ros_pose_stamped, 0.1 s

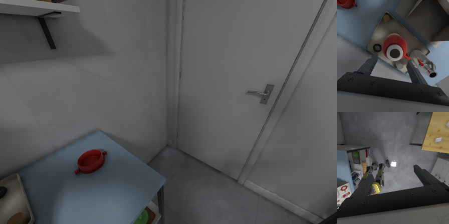R 345 -397 529, 0 0 -100, 0 -100 0, 110. L 76 682 327, 0 2 -100, -100 -6 0, 80. Base. Head 16 31. Camera 126 25 564, 82 24 -52, 28 -96 0
right_pose: {position: {x: 0.3447, y: -0.3968, z: 0.5292}, orientation: {x: -1.000, y: 0.000, z: 0.000, w: 0.001}}
right_gripper: {position: 0.1100}
left_pose: {position: {x: 0.0759, y: 0.6819, z: 0.3267}, orientation: {x: -0.727, y: 0.686, z: 0.005, w: 0.008}}
left_gripper: {position: 0.0800}
base: {forward: 0.0000, left: 0.0000, turn_left: 0.000}
head: {pan: 0.284, tilt: 0.542}

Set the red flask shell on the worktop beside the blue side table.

right_pose: {position: {x: 0.3448, y: -0.3969, z: 0.5294}, orientation: {x: -1.000, y: 0.000, z: 0.000, w: 0.001}}
left_pose: {position: {x: 0.0711, y: 0.6829, z: 0.3152}, orientation: {x: -0.727, y: 0.687, z: 0.002, w: 0.000}}
base: {forward: -0.0003, left: 0.0000, turn_left: 0.000}
